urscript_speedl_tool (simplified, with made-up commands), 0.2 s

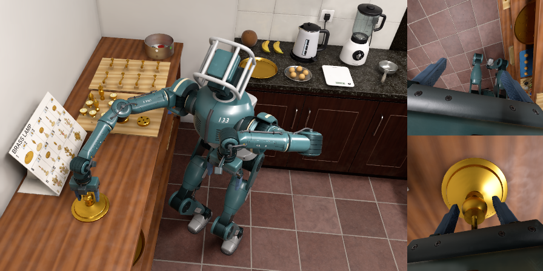R -439 1342 1014, 0 100 0, 100 0 -3, 67. L 121 1084 923, 0 100 0, -82 0 57, 110. Base. Camera 1407, 3 68 73, 100 -4 0

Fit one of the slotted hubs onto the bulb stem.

right: speedl(in_tool([0.014, -0.005, -0.115, 0.00, 0.00, -0.04]), a=5)
right: rq_move(100)
left: speedl(in_tool([0.000, 0.000, 0.000, 0.00, 0.00, 0.00]), a=5)
left: rq_move(0)
set_base([0.000, 0.000, 0.00])
